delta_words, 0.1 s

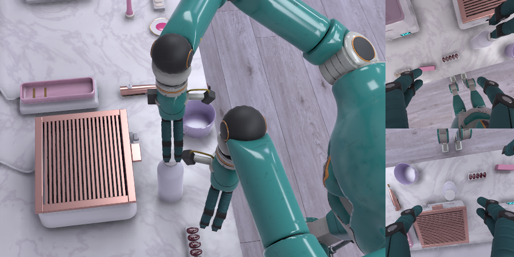R -6 1030 735, 0 100 -1, 6 -1 -100, 104, tips 0 -62 146, 12 60 147, -12 60 147. L 82 1027 584, -13 99 2, 18 0 98, 105, tips 0 62 146, 12 -60 147, -12 -60 147. Camera 1278, 3 81 59, 100 -4 0

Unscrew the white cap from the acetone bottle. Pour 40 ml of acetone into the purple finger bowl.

R down 4 close 16t500506500i500489500m500489500 L left 9 down 23 away 10 tipaway 3 cw 13 tipleft 9 close 9t500494500i500504500m500504500
